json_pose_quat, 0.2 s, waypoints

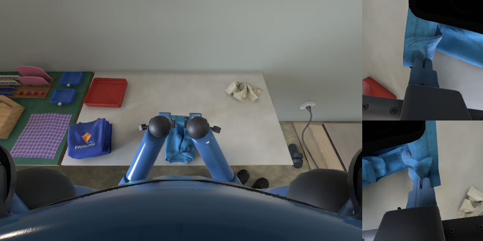R 425 -58 139, 52 -2 -86, 86 -2 52, 2. L 429 71 135, 52 -1 -86, -86 3 -52, 2. Base. Camera 96 0 784, 47 0 -88, 1 -100 0
{"right": {"position": [0.425, -0.058, 0.139], "rotation": [0.193, 0.691, 0.671, 0.187], "gripper": 0.002}, "left": {"position": [0.429, 0.071, 0.135], "rotation": [0.188, -0.671, 0.691, -0.191], "gripper": 0.002}, "base": [0.000, 0.000, 0.000]}

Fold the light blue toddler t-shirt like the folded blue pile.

{"right": {"position": [0.403, -0.057, 0.136], "rotation": [0.201, 0.685, 0.672, 0.197], "gripper": 0.004}, "left": {"position": [0.406, 0.071, 0.132], "rotation": [0.198, -0.672, 0.685, -0.199], "gripper": 0.004}}
